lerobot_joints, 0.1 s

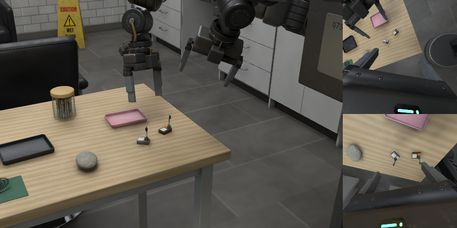R joints 110 46 -109 89 -71 25 20, 573 -326 132, 5 30 -95, -89 -42 -18, 110. L joints 122 -2 -104 89 -45 25 -111, 490 -150 241, 4 -46 -88, -79 52 -31, 110. Torso joints 657. Camera 1053 699 620, -43 -79 -44, -88 48 1
{"right_j1.pos": 110.4, "right_j2.pos": 46.2, "right_j3.pos": -109.3, "right_j4.pos": 88.9, "right_j5.pos": -71.1, "right_j6.pos": 25.0, "right_j7.pos": 19.6, "right_grip.pos": 100, "left_j1.pos": 121.6, "left_j2.pos": -2.4, "left_j3.pos": -103.6, "left_j4.pos": 88.5, "left_j5.pos": -44.9, "left_j6.pos": 25.2, "left_j7.pos": -110.7, "left_grip.pos": 100, "t1.pos": 656.9}

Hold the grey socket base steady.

{"right_j1.pos": 111.3, "right_j2.pos": 38.5, "right_j3.pos": -116.2, "right_j4.pos": 80.4, "right_j5.pos": -71.1, "right_j6.pos": 30.4, "right_j7.pos": 8.5, "right_grip.pos": 100, "left_j1.pos": 116.1, "left_j2.pos": -1.2, "left_j3.pos": -101.5, "left_j4.pos": 91.6, "left_j5.pos": -43.2, "left_j6.pos": 13.0, "left_j7.pos": -98.3, "left_grip.pos": 100, "t1.pos": 657.4}
